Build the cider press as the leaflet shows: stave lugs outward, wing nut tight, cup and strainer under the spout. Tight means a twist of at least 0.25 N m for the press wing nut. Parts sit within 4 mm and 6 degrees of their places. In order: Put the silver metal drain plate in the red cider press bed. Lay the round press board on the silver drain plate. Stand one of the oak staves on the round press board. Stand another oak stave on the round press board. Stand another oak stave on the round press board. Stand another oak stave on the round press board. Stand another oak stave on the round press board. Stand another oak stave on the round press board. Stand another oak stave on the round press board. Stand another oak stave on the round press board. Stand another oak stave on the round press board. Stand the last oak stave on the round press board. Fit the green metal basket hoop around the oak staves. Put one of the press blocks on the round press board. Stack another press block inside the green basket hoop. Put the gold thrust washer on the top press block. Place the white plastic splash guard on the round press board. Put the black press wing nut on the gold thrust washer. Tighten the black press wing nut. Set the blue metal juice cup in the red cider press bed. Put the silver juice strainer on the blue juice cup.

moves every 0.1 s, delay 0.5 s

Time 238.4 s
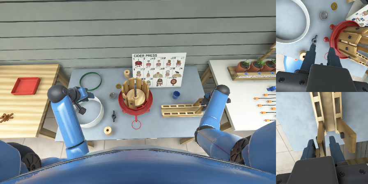C561 R615721336500600500497500600034e572645272 L431672331520590538589467531030e445652241

hold
hold
hold
hold
R500486500
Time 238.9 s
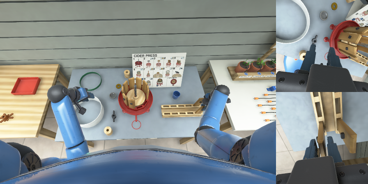C561 R615721336500600500496500600012e572645272 L431672331520590538589467531030e445652241

R498471500
R489464500
R477465499500499500500
R463475498500497500500
R452485499500496501500
R448490499499495501500
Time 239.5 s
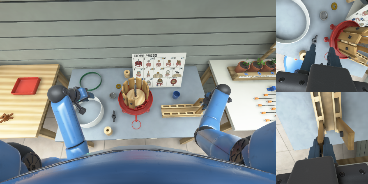C561 R615715336500600500496500600011e570646270 L431672331520590538589467531030e445652241

R447491499499495501500
R447492499500496501500
R447492499500496501500
R447491499500496501500
R447490500500496500500
